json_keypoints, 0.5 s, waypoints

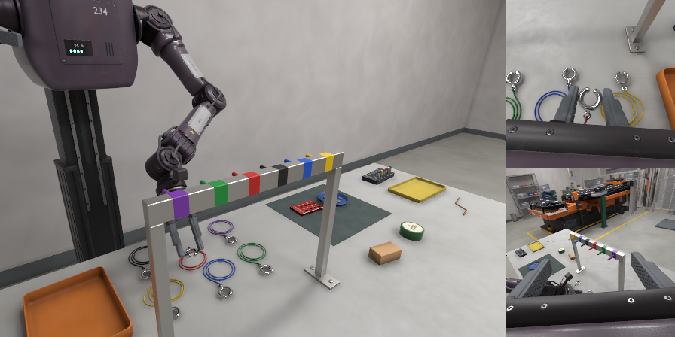R 428 -264 504, 76 63 -17, 64 -77 -4, 110. L 575 -25 93, 67 -16 -72, -28 -96 -5, 33. Camera 1031 -335 492, -62 69 -36, 74 68 3
{"right": {"points": [336.9, -339.3, 524.3, 386.4, -213.4, 506.4, 469.0, -313.7, 501.6]}, "left": {"points": [494.4, -5.7, 180.1, 567.4, -50.6, 92.0, 582.5, 0.6, 94.6]}}

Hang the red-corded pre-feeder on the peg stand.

{"right": {"points": [337.4, -339.8, 523.9, 387.0, -213.9, 506.0, 469.6, -314.3, 501.2]}, "left": {"points": [480.1, 19.3, 241.2, 589.7, -21.3, 212.0, 595.9, -2.3, 216.3]}}
